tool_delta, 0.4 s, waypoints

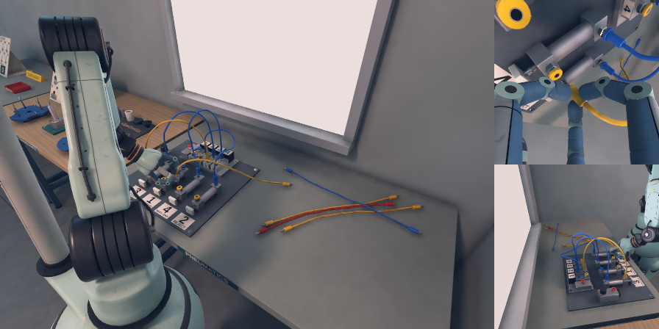R -249 592 706, 72 69 6, 69 -72 6, 12, tips 0 -16 131, 12 5 132, -13 5 132. Base. Camera 693, 0 60 80, 100 1 0

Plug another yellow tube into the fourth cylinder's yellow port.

R497493513500500500488t500503499i484497488m516497488 B500500500
